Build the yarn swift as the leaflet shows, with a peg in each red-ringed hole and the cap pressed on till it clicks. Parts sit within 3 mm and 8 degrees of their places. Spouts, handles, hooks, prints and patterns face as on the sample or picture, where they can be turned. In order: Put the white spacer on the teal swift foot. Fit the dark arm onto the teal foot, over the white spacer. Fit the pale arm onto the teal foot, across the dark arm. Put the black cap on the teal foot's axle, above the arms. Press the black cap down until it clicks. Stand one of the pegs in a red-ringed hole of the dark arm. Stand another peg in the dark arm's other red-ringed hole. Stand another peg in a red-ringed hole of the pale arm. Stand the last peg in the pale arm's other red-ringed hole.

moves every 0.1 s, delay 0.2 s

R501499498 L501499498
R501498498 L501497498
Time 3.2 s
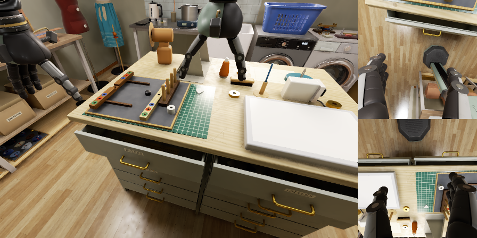C542 R524544344500600500402500522126t500425645i523574647m500574647r477574647e548486269 L416558339500600500598500479126t500576645i523426647m500426647r477426647e398486264 E513542

R501494498e499495502 L501493499e501494502
R501487498e500488502 L501487499e500487503
R502481498e499482502 L501481498e500482503
R501477498e496481501 L501476497e502479502
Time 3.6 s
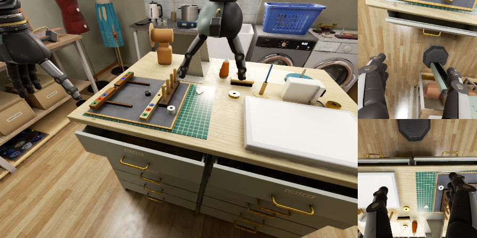C542 R524544344500600500402500522126t500425645i523574647m500574647r477574647e547487269 L416557339500600500598500479126t500576645i523426647m500426647r477426647e399487264 E513542

R501472498e492480499 L501471498e505476501
R501475498e494481500 L501474498e504477502
R501479498e498481502 L501478499e501479503
R501479498e498481502 L501479499e501479503
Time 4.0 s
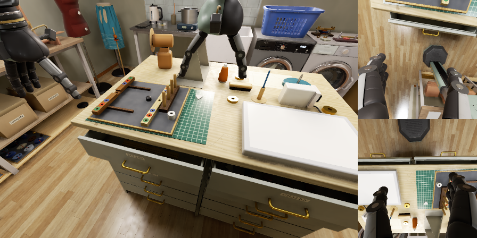C542 R524542344500600500402500522126t500425645i523574647m500574647r477574647e546487268 L416556339500600500598500479126t500576645i523426647m500426647r477426647e399487264 E513542

R501478499e497481502 L501478499e501479502
R501478498e498481502 L501478498e501479502
R501479497e499481502 L501478498e500479502
R501480498e500481502 L501479498e500480503
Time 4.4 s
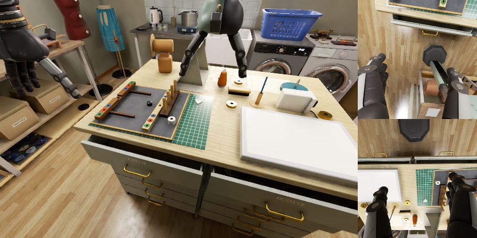C542 R524543344500600500402500522126t500425645i523574647m500574647r477574647e546487268 L416556339500600500598500479126t500576645i523426647m500426647r477426647e400486264 E513542

R502479498e498481502 L501478498e501480503
R502479498e498481502 L501478498e501480502
R501479498e498481502 L501478498e501479502
R501479498e498481502 L502479498e501479502
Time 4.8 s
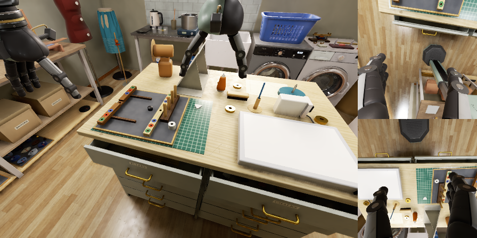C542 R524543344500600500402500522126t500425645i523574647m500574647r477574647e546486268 L416556339500600500598500479126t500576645i523426647m500426647r477426647e399485264 E513542

R501480498e500481503 L502480498e500480503
R501484498e504481505 L501484498e497482504
R501491498e504488504 L501490499e497489504
Re501497502 L501496499
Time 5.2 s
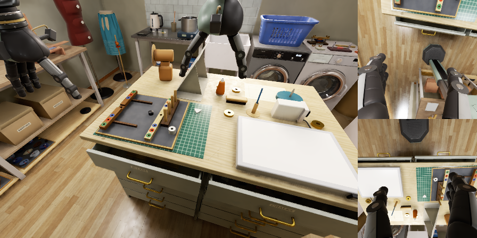C542 R524543344500600500402500522126t500425645i523574647m500574647r477574647e546487268 L416557339500600500598500479126t500576645i523426647m500426647r477426647e399486264 E513542

hold
hold
hold
hold
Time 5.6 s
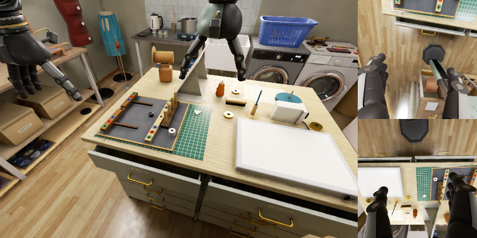C542 R524545344500600500402500522126t500425645i523574647m500574647r477574647e548486269 L416558339500600500598500479126t500576645i523426647m500426647r477426647e398486264 E513542

E496500
E479500
R502499498 E450500
E416500
E386500
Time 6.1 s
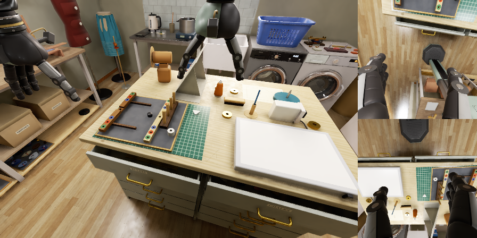C542 R521544345500600500402500519126t500425645i523574647m500574647r477574647e547486270 L413558337500600500598500481126t500576645i523426647m500426647r477426647e397486262 E511542

E367499
E361499
E369499
E391500
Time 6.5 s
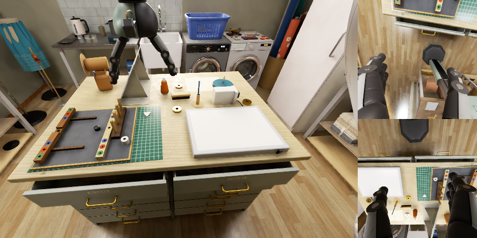C542 R471544342500600500403500477126t500425645i523574647m500574647r477574647e525486284 L376558290500600500597500524126t500576645i523426647m500426647r477426647e393486215 E487541

E425500
hold
hold
hold
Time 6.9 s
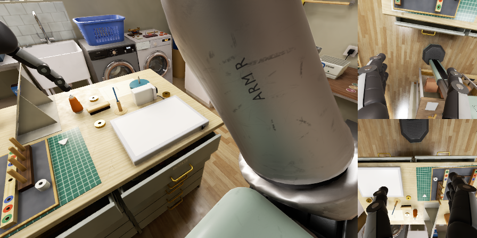C542 R420544312500600501426500433126t500425645i523574647m500574647r477574647e495486288 L362558221500600500574500568126t500576645i523426647m500426647r477426647e413486163 E458541

hold
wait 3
E506501
E527502
E558505
